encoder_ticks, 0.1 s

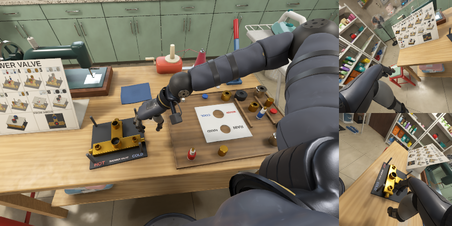R joints 104 57 -123 123 79 -31 8, 438 -143 107, 0 0 -100, 49 87 1, 40, tips 15 20 124, 23 75 125, 6 74 125, -10 41 66, -21 39 59. L joints -36 62 85 133 85 -105 23, 291 465 313, 0 0 -100, -98 -18 0, 96, tips 15 12 123, 21 -106 124, 4 -106 125, -13 -107 122, -28 -104 102. Torso joints 644. Base. Head -30 50. Camera 116 -39 591, 56 -32 -77, -50 -87 0
3229,2698,645,3451,2943,1697,2144,40,15,20,124,23,75,125,6,74,125,-10,41,66,-21,39,59,1633,2759,3021,3565,3020,853,2312,96,15,12,123,21,-106,124,4,-106,125,-13,-107,122,-28,-104,102,644,0,0,2048,1706,2617

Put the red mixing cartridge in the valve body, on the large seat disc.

3238,2754,640,3464,3104,1674,1883,39,15,20,124,23,75,125,6,73,125,-10,41,67,-21,39,59,1633,2758,3021,3565,3020,853,2312,96,15,12,123,21,-106,124,4,-106,125,-13,-107,122,-28,-104,102,646,0,0,2048,1706,2617
